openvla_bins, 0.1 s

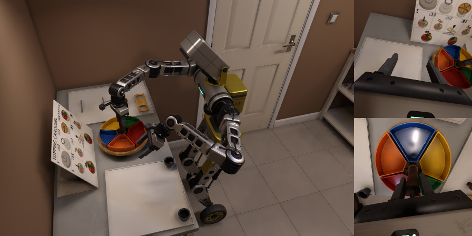R -300 20 1487, -3 74 67, -64 -53 56, 36. L -166 139 1248, -73 59 36, -19 -67 72, 76. Base. Camera 1188, 3 -74 -68

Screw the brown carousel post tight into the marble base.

128 128 128 129 97 99 84 128 128 128 128 128 128 176 128 128 128
